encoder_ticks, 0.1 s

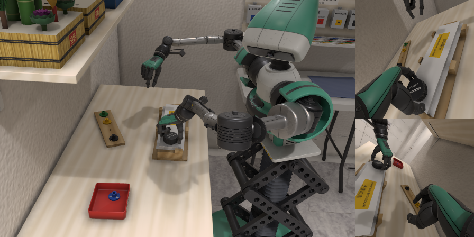R joints 76 93 -70 99 138 -53 -63, 481 -379 166, 19 24 -95, 60 74 31, 17, tips 15 24 124, 15 70 125, 6 43 74, -10 40 66, -21 39 60. L joints 107 29 -108 117 60 -49 54, 427 -62 80, 1 0 -100, -68 73 0, 69, tips 15 -5 124, 24 -89 125, 6 -89 125, -10 -40 66, -21 -39 60. Torso joints 232. Base. Camera 613 1098 864, -15 -85 -51, -99 15 4
2908,3110,1249,3170,3615,1443,1330,17,15,24,124,15,70,125,6,43,74,-10,40,66,-21,39,60,3261,2380,823,3378,2730,1495,2667,69,15,-5,124,24,-89,125,6,-89,125,-10,-40,66,-21,-39,60,232,0,0,2048

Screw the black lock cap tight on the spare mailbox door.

2908,3110,1249,3169,3616,1442,1329,17,15,24,124,15,70,125,6,44,74,-10,40,66,-21,39,60,3235,2309,854,3392,2625,1263,3020,69,15,-4,124,23,-89,125,6,-89,125,-10,-40,66,-21,-39,60,232,0,0,2048
